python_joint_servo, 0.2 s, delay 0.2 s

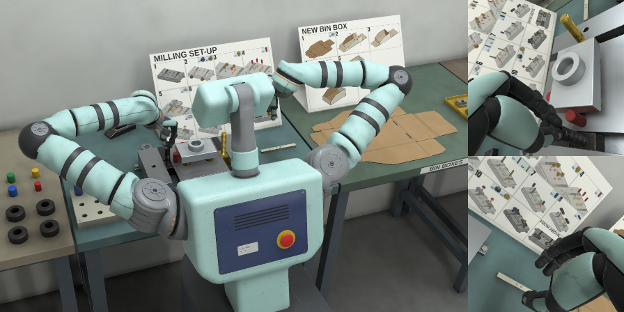R joints 152 92 -95 140 -120 107 -124, 420 -212 204, 0 0 -100, 97 -24 0, 28, tips 13 19 105, 20 59 105, 6 60 105. L joints 118 78 -81 129 108 -61 49, 467 89 121, 0 -1 -100, -64 77 -1, 2, tips 10 -30 104, 18 -38 102, 7 -50 106. Torso joints 115. Base. Camera -892 449 1135, 74 -31 -60, -36 -93 4
right.servo_j([2.645, 1.604, -1.659, 2.440, -2.096, 1.869, -2.168])
right.gripper.move(0.028)
right.move_thumb(0.013, 0.019, 0.105)
right.move_index(0.020, 0.059, 0.105)
right.move_middle(0.006, 0.060, 0.105)
left.servo_j([2.068, 1.363, -1.415, 2.256, 1.878, -1.058, 0.862])
left.gripper.move(0.002)
left.move_thumb(0.010, -0.030, 0.104)
left.move_index(0.018, -0.038, 0.102)
left.move_middle(0.007, -0.050, 0.106)
torso.move(0.115)
base.move(0.000, 0.000, 0.000)

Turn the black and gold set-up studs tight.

right.servo_j([2.645, 1.603, -1.659, 2.439, -2.096, 1.868, -2.168])
left.servo_j([2.067, 1.361, -1.415, 2.253, 1.878, -1.059, 0.858])
left.gripper.move(0.006)
left.move_thumb(0.010, -0.027, 0.104)
left.move_index(0.018, -0.040, 0.102)
left.move_middle(0.008, -0.053, 0.106)
